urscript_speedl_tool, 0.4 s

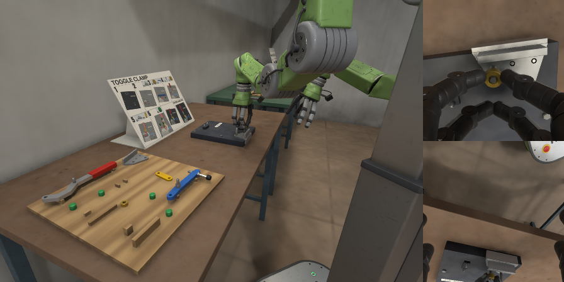R 370 280 930, -35 94 1, -2 0 -100, 126, tips 18 -74 147, 18 74 147, -18 74 147, -18 -74 147. L 137 321 953, 0 100 0, -54 0 -84, 12, tips 19 13 146, 18 -15 146, -18 -5 146, -18 6 146. Base. Camera 391, 0 39 92, 100 -1 0

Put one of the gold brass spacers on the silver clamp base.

speedl(in_tool([0.000, 0.000, 0.000, 0.00, 0.00, 0.00]), a=5) # right
rq_move(0) # right
set_thumb([0.000, 0.000, 0.000]) # right
set_index([0.000, 0.000, 0.000]) # right
set_middle([0.000, 0.000, 0.000]) # right
set_ring([0.000, 0.000, 0.000]) # right
speedl(in_tool([0.001, 0.002, 0.023, 0.00, 0.00, 0.00]), a=5) # left
rq_move(255) # left
set_thumb([0.000, 0.000, 0.000]) # left
set_index([0.000, 0.000, 0.000]) # left
set_middle([0.000, 0.000, 0.000]) # left
set_ring([0.000, 0.000, 0.000]) # left
set_base([0.000, 0.000, 0.000])
